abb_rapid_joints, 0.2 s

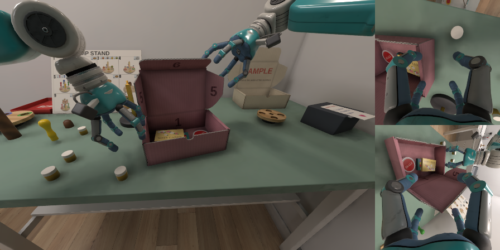R joints 71 38 -49 59 119 -83 -28, 554 -114 1059, -18 75 -64, 58 60 55, 98, tips 0 -56 123, 56 0 123, 0 56 123, -56 0 123. L joints 55 45 -54 107 74 -80 35, 438 130 925, 7 -30 -95, -85 48 -21, 79, tips 0 47 123, 46 0 123, 0 -46 123, -46 0 123. Torso joints 485. Base. Head -3 30. Camera 165 -5 1103, 87 -5 -50, -5 -100 0
T_ROB_R: MoveAbsJ [70.8,38.4,-49.0,58.9,119.5,-83.3,-28.3], vmax, fine, tool0;
T_ROB_R: g_MoveTo 98.2;
T_ROB_R: Set_thumb [0.0,-55.8,123.0];
T_ROB_R: Set_index [55.8,0.0,123.0];
T_ROB_R: Set_middle [0.0,55.8,123.5];
T_ROB_R: Set_ring [-55.9,0.0,123.3];
T_ROB_L: MoveAbsJ [54.8,45.0,-54.2,107.4,73.5,-80.3,35.1], vmax, fine, tool0;
T_ROB_L: g_MoveTo 79.2;
T_ROB_L: Set_thumb [0.0,46.7,123.0];
T_ROB_L: Set_index [46.3,0.0,122.9];
T_ROB_L: Set_middle [0.0,-45.8,123.2];
T_ROB_L: Set_ring [-45.9,0.0,123.2];
Set_torso [484.8];
Set_base [0.0,0.0,0.0];
Set_head [-3.1,30.0];

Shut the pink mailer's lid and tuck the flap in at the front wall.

T_ROB_R: MoveAbsJ [70.8,38.1,-49.1,58.6,119.4,-83.2,-28.4], vmax, fine, tool0;
T_ROB_R: g_MoveTo 98.4;
T_ROB_R: Set_thumb [0.0,-56.0,123.0];
T_ROB_R: Set_index [56.1,0.0,123.0];
T_ROB_R: Set_middle [0.0,56.1,123.4];
T_ROB_R: Set_ring [-55.4,0.0,123.3];
T_ROB_L: MoveAbsJ [55.0,43.9,-56.0,106.0,72.4,-81.3,35.1], vmax, fine, tool0;
T_ROB_L: g_MoveTo 64.6;
T_ROB_L: Set_thumb [0.0,46.6,123.0];
T_ROB_L: Set_index [33.9,0.0,123.1];
T_ROB_L: Set_middle [0.0,-40.9,124.0];
T_ROB_L: Set_ring [-46.8,0.0,123.4];
